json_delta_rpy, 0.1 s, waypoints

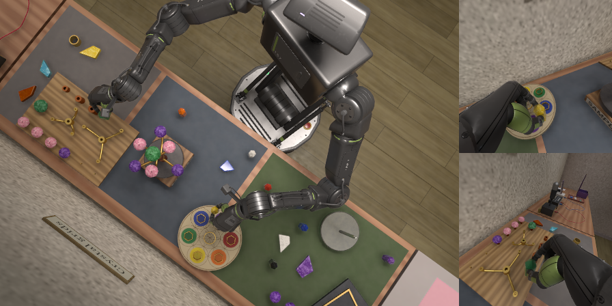R 681 -280 181, 40 20 -90, 45 -89 0, 11, tips 15 28 124, 15 62 126, 6 45 63, -10 43 56, -22 42 51. L 559 240 172, 12 -36 -92, -95 -32 0, 10, tips 15 -30 124, 15 -65 125, 7 -45 63, -11 -43 56, -22 -42 51. Base. Camera 470 193 1452, -5 -7 -100, -81 59 0

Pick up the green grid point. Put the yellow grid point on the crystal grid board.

{"right": {"position": {"x": -0.3, "y": -1.2, "z": 0.2}, "rotation": {"roll": 0.1, "pitch": -0.1, "yaw": -0.1}, "grip": 0.00, "thumb": {"thumb_x": 1.5, "thumb_y": 15.1, "thumb_z": -4.3}, "index": {"index_x": 2.2, "index_y": -13.4, "index_z": -4.3}, "middle": {"middle_x": 0.0, "middle_y": 0.0, "middle_z": -0.1}, "ring": {"ring_x": -0.2, "ring_y": 0.3, "ring_z": -0.3}, "little": {"little_x": 0.4, "little_y": -0.1, "little_z": 0.0}}, "left": {"position": {"x": -0.1, "y": -0.7, "z": 0.8}, "rotation": {"roll": 0.3, "pitch": -0.2, "yaw": -0.1}, "grip": 0.00, "thumb": {"thumb_x": 1.3, "thumb_y": -13.8, "thumb_z": -3.4}, "index": {"index_x": 2.0, "index_y": 13.2, "index_z": -3.7}, "ring": {"ring_x": -0.2, "ring_y": -0.3, "ring_z": -0.3}, "little": {"little_x": 0.7, "little_y": 1.0, "little_z": 0.7}}, "base": {"forward": 15.2, "left": 19.5, "turn_left": -2.3}}
